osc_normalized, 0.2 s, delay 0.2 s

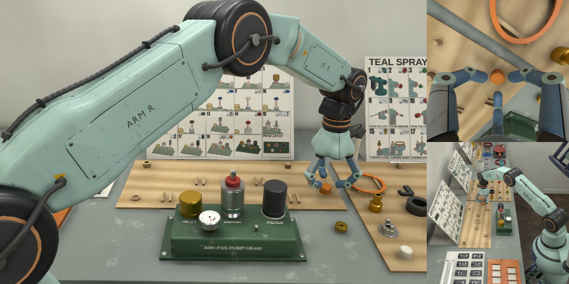R 425 -498 23, 0 -1 -100, -100 -3 0, 39, tips 0 -28 132, 24 14 132, -23 14 132. Base. Camera -301 -240 501, 89 2 -45, 2 -100 0

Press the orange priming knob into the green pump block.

[0.001, 0.003, -0.006, 0.000, 0.000, 0.000, 0.60, 0.000, 0.008, 0.000, -0.012, -0.006, 0.000, 0.009, -0.005, 0.000, 0.000, 0.000, 0.000]
